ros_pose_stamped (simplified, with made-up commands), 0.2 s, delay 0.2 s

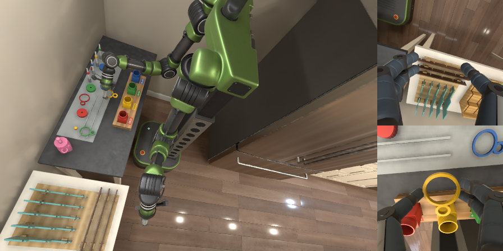R 471 25 974, 1 -1 -100, 3 -100 1, 55, tips 0 -35 145, 12 37 147, -12 37 146. L 117 632 1122, 0 0 -100, -22 97 0, 70, tips 0 44 146, 12 -43 147, -12 -43 147. Base. Camera 213 655 2012, -24 -46 -85, -94 -13 33
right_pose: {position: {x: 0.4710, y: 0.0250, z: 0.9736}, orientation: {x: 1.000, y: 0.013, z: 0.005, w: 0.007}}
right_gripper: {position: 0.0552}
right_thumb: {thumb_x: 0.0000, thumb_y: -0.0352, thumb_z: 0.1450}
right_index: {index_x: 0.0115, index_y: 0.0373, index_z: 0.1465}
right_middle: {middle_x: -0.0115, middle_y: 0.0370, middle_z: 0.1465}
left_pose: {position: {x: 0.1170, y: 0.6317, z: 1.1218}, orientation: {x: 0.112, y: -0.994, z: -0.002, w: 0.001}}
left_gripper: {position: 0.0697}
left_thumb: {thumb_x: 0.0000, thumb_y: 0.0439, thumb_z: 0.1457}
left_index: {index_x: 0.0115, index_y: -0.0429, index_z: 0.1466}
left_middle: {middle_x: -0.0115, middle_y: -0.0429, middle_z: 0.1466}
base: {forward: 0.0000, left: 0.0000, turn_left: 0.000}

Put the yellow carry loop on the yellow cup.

right_pose: {position: {x: 0.3615, y: 0.0143, z: 0.9836}, orientation: {x: 1.000, y: 0.017, z: 0.005, w: 0.007}}
right_gripper: {position: 0.0404}
right_thumb: {thumb_x: 0.0000, thumb_y: -0.0268, thumb_z: 0.1436}
right_index: {index_x: 0.0115, index_y: 0.0289, index_z: 0.1456}
right_middle: {middle_x: -0.0115, middle_y: 0.0294, middle_z: 0.1455}
left_gripper: {position: 0.0701}
left_thumb: {thumb_x: 0.0000, thumb_y: 0.0441, thumb_z: 0.1459}
left_index: {index_x: 0.0115, index_y: -0.0433, index_z: 0.1466}
left_middle: {middle_x: -0.0115, middle_y: -0.0433, middle_z: 0.1466}
base: {forward: -0.0001, left: 0.0001, turn_left: 0.000}
